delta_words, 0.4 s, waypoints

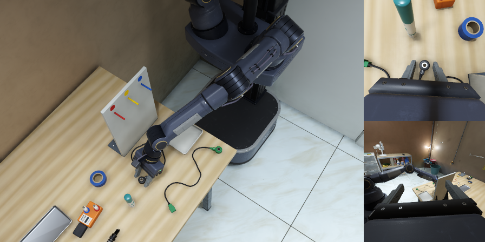R -160 835 1039, 32 19 -93, -92 -16 -35, 110. L -222 1302 475, -36 86 -35, -70 0 71, 45. Camera 2121, -5 87 49, 100 5 0

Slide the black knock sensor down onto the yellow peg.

R right 1 L left 1 down 4 near 1 tipaway 0 close 40
